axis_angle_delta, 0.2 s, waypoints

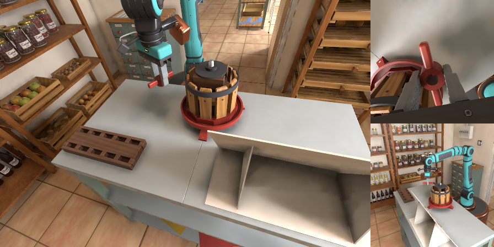R 669 -184 184, 0 -1 -100, -79 -61 0, 34. Camera 1179 -123 508, -68 0 -74, 11 99 -10

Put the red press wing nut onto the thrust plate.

position: 0.6 6.3 4.2; rotation: 0.69 0.30 -0.66 0.9; gripper: 2.4
